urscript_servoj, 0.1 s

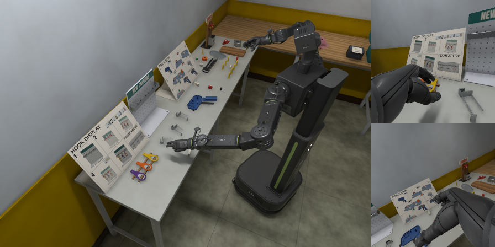R joints 120 45 -83 134 -112 70 -36, 433 -6 402, 28 79 -54, 92 -37 -8, 81, tips 13 -10 103, 18 89 104, 3 90 105, -11 90 102, -24 88 86. L joints 92 119 -115 92 23 -7 111, 330 715 100, 67 -4 -74, -35 -90 -26, 32, tips 13 -31 104, 18 -74 106, 3 -76 105, -7 -28 56, -17 -29 51. Torso joints 671. Base. Camera -386 1266 1154, 53 -47 -70, -67 -74 0
servoj([2.0971, 0.7852, -1.4431, 2.3306, -1.9505, 1.2207, -0.6215]) # right
rq_move(0) # right
set_thumb([0.013, -0.010, 0.103]) # right
set_index([0.018, 0.089, 0.104]) # right
set_middle([0.003, 0.090, 0.105]) # right
set_ring([-0.011, 0.090, 0.102]) # right
set_little([-0.024, 0.088, 0.086]) # right
servoj([1.6090, 2.0852, -2.0015, 1.6003, 0.4051, -0.1199, 1.9346]) # left
rq_move(154) # left
set_thumb([0.013, -0.031, 0.104]) # left
set_index([0.018, -0.074, 0.106]) # left
set_middle([0.003, -0.076, 0.105]) # left
set_ring([-0.007, -0.028, 0.056]) # left
set_little([-0.017, -0.029, 0.051]) # left
set_torso([0.671])
set_base([0.000, 0.000, 0.0000])

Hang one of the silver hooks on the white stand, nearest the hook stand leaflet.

servoj([2.1010, 0.7906, -1.4393, 2.3386, -1.9465, 1.2232, -0.6190]) # right
servoj([1.6091, 2.0943, -1.9983, 1.6083, 0.4028, -0.1201, 1.9330]) # left
set_index([0.018, -0.075, 0.106]) # left
set_middle([0.003, -0.075, 0.105]) # left
set_little([-0.016, -0.028, 0.051]) # left
set_base([0.042, 0.011, -0.0225])
